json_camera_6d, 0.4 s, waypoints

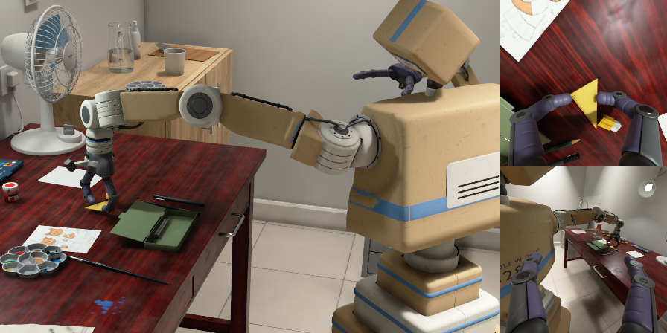R 339 -212 2035, -67 32 -67, -74 -36 57, 126, tips 0 -74 146, 0 74 147. L -356 100 1854, -7 94 34, -69 -29 67, 34, tips 0 26 130, 0 -25 130. Camera 800, 3 -93 -37
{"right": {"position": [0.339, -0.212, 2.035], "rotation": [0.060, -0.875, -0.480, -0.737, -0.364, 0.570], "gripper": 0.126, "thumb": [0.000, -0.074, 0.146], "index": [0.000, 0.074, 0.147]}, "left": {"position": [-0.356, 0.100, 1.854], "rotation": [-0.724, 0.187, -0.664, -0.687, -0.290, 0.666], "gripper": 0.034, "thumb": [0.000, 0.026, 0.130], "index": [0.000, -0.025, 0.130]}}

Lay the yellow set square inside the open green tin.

{"right": {"position": [0.340, -0.212, 2.036], "rotation": [0.061, -0.875, -0.480, -0.737, -0.364, 0.570], "gripper": 0.126, "thumb": [0.000, -0.074, 0.146], "index": [0.000, 0.074, 0.147]}, "left": {"position": [-0.291, 0.063, 1.798], "rotation": [-0.554, 0.132, -0.822, -0.753, -0.501, 0.427], "gripper": 0.019, "thumb": [0.000, 0.022, 0.128], "index": [0.000, -0.021, 0.129]}}
